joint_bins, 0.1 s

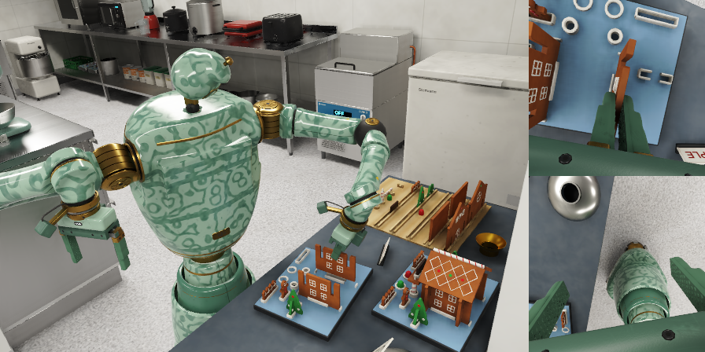R joints 152 80 -117 126 158 -131 144, 361 -361 322, 0 0 -100, -76 -65 0, 110. L joints 93 45 -94 98 135 -104 107, 452 204 114, -32 -14 -94, -39 92 0, 6. Torso joints 258. Base. Camera 1183 -416 871, -77 44 -47, 53 84 -9

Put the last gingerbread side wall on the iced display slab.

128 128 128 128 128 128 128 255 127 128 129 127 126 129 126 13 128 128 128 128
